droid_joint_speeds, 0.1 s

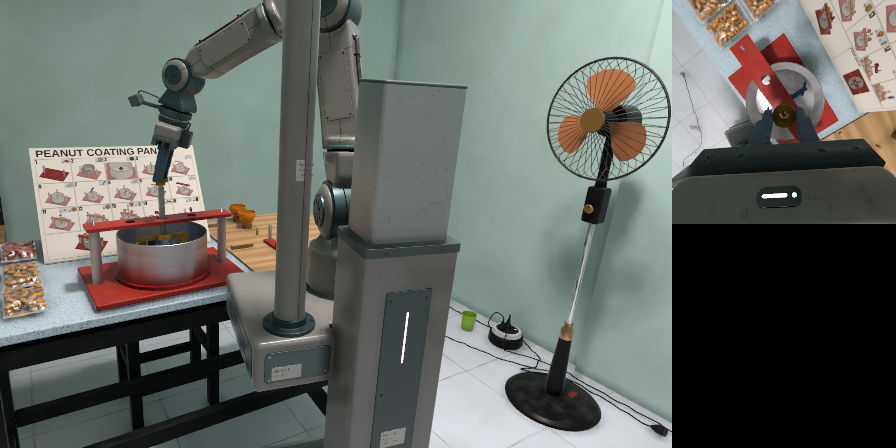R joints 2 9 52 115 -1 46 -25, 352 338 253, 7 25 -97, 96 -27 0, 33. Torso joints 401. Base. Camera -785 360 489, 89 -36 -29, -35 -93 7

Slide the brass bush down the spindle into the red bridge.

[-0.04, 0.04, -0.02, 0.05, -0.05, -0.08, 0.05, 1.00, 0.000, 0.000, 0.000, 0.00]
